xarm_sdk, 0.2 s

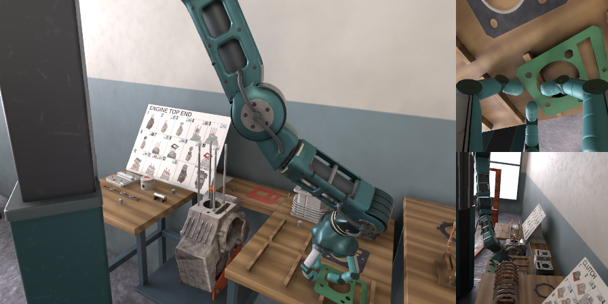R 373 -123 12, -9 12 -99, -41 -91 -8, 29, tips 0 -23 137, 20 11 136, -19 11 136. Base. Camera -73 -509 485, 43 85 -32, 90 -44 4
arm.set_servo_cartesian([373.2, -122.6, 12.4, -175.6, 7.3, -23.5])
arm.set_gripper_position(165)
arm.move_thumb(0.0, -23.0, 136.8)
arm.move_index(19.8, 11.4, 135.5)
arm.move_middle(-19.2, 11.1, 136.4)
base.move(0.0, 0.0, 0.0)

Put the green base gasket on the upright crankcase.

arm.set_servo_cartesian([372.7, -122.6, 11.7, -175.6, 7.3, -23.5])
arm.set_gripper_position(158)
arm.move_thumb(0.0, -21.3, 136.7)
arm.move_index(18.7, 10.9, 136.7)
arm.move_middle(-17.7, 10.4, 136.5)
base.move(0.1, 0.0, 0.0)
